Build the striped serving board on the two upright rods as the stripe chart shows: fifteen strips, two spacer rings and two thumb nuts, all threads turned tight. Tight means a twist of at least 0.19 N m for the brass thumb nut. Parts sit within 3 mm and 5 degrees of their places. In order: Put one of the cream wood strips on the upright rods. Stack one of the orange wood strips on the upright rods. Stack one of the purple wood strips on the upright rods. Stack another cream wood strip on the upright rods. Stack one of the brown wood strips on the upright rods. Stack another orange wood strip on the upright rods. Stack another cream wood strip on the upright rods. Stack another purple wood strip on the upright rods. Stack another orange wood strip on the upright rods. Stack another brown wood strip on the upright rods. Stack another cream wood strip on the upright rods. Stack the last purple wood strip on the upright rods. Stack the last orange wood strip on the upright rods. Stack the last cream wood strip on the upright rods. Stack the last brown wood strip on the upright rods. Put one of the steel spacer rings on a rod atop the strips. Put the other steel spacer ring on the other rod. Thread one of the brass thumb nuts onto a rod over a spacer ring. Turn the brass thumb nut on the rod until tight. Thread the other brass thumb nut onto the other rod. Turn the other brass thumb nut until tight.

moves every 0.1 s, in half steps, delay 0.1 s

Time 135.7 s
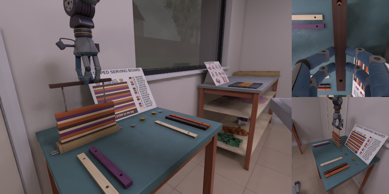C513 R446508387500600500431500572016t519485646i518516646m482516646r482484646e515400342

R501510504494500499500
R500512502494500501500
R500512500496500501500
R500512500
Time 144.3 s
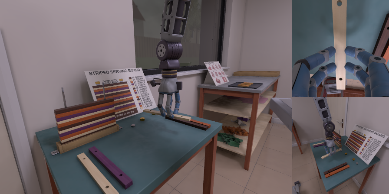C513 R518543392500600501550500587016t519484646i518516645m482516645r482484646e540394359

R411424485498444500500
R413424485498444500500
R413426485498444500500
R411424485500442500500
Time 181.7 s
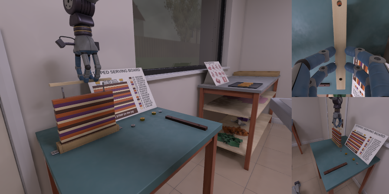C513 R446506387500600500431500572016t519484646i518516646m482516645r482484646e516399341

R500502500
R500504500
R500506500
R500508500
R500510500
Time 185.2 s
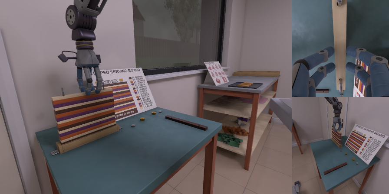C513 R446516387500600500431500572022t519481646i518519646m482519646r482481646e513404343

R527454472t500499500
R552462449500502500500i500501500m500501500r500499500
R576480446500510500500t500498500i500501501m500501501r500498501
R590502462500520498500m500501501
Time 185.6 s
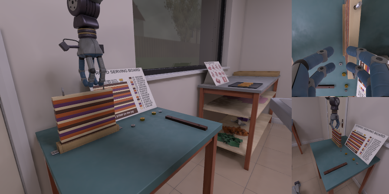C513 R453509380499600500432499573023t519480646i518520646m482519646r482481646e518396339

R595526498500532498500
R594538528500544498500i500501500m500501500
R593544546500550500500
R593544548500550500500
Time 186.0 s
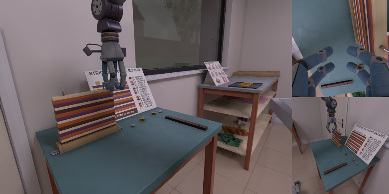C513 R474515381500600500453500588026t519479646i518521647m482521647r482480646e528388338

R593546548500550500500
R593546546500550498500
R593544546500550498500
R593544546500550500500
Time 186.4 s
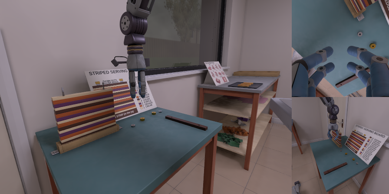C513 R493524391500600500489500599026t519479646i518521647m482521647r482480646e534389347

R593544548502550500500
R593546548502550498500
R593544546502550498500
R593544546500550500500
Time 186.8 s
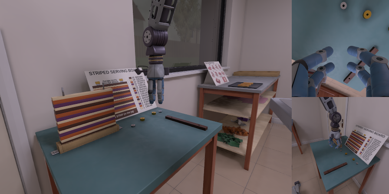C513 R516535402500600500530500595026t519479646i518521647m482521647r482480646e543393360

R593544546500550500500
R593546546502550498500
R587546545502548498500
R576546541500542500500
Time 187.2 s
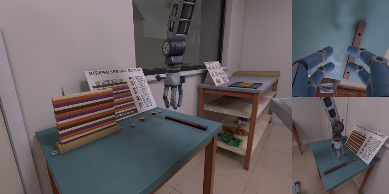C513 R533544411500600500559500580026t519479646i518521647m482521647r482480646e550397369

R550544526500526500500
R524540511502512500500
R506524501
R502508500
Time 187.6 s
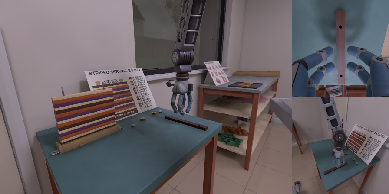C513 R542553416500600500572500569026t519479646i518521647m482521647r482480646e556404377

hold
hold
R509512489
R519526479
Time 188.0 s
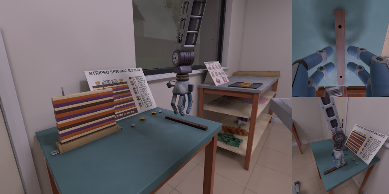C513 R542553415500600500572500569026t519479646i518521647m482521647r482480646e555405378

R527536472
R527538472
R519532479
R509522491
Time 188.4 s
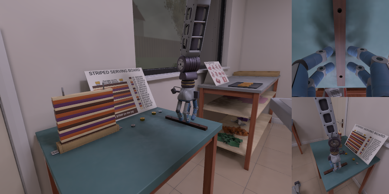C513 R548561410500600500572500569026t519479646i518521647m482521647r482480646e557408381

R504516497
R502516500
R500510500
hold
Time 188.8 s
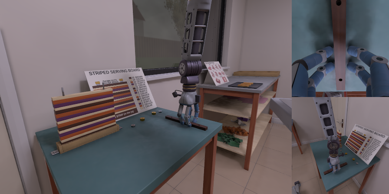C513 R549564409500600500572500569026t519479646i518521646m482521646r482480646e557411383

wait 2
Rt500503500i500497500m500497500r500503500
Rt500504500i500495500m500495500r500505500
R500502500t500504500
Rt500501500i500498500m500499500r500501500
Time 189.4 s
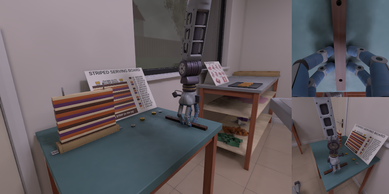C513 R548564409500600500572500569021t519482646i518519647m482519647r482482647e557411383

Rt500508497i500488495m500488495r500512495
Rt500516493i500476489m500476489r500525489
Rt500522489i500468483m500468483r500532482
Rr500531483
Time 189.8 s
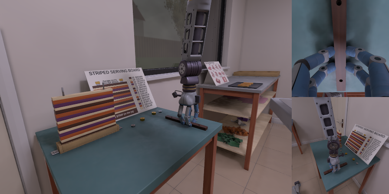C513 R548564409500600500572500569016t519484646i518516645m482516645r482484646e557412383

Ri500470484
hold
hold
R500478500
R496456499500498500500
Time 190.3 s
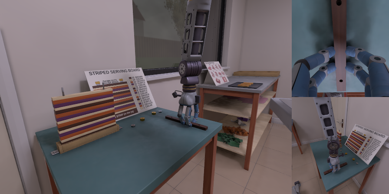C513 R548564409500600500572500569016t519484645i518516645m482516645r482484645e557412383

R477436495500488500500
R454426488500476498500
R435426480500466500500
R420434476498458500500
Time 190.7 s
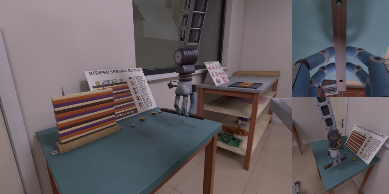C513 R542550407500600501563499577016t519484645i518516645m482516645r482484645e555402375

R414438475498456500500
R412438473500456500500
R414438475500454500500
R414438475498454500500
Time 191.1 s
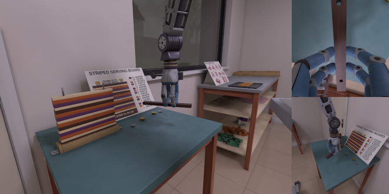C513 R524537402501600501535499594016t519484645i518516645m482516645r482485645e547393363

R414438475498454502500
R414438473498456502500
R414438473500456500500
R414438475500454500500
